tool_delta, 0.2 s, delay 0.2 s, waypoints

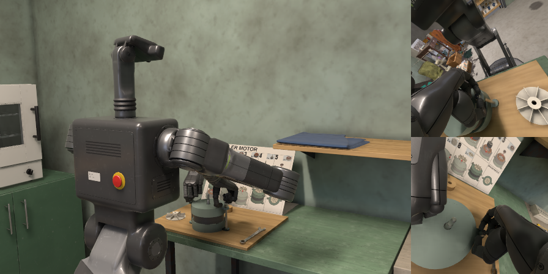R 59 489 1459, 0 100 2, 77 -1 64, 6, tips 17 32 106, 19 61 107, 7 44 70, -10 40 63, -22 41 56. L -69 490 1541, 0 100 0, 32 0 95, 4, tips 17 -33 106, 18 -60 109, 6 -45 63, -10 -42 56, -22 -41 51. Base. Camera 595, 0 15 99, 100 2 0

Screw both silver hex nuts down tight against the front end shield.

R494502501501499499507t500496500i498506500m500500504r500500502l500500502 L498499500501500499509t500505500i499494499m500500506r500501503l500501503 B500500500
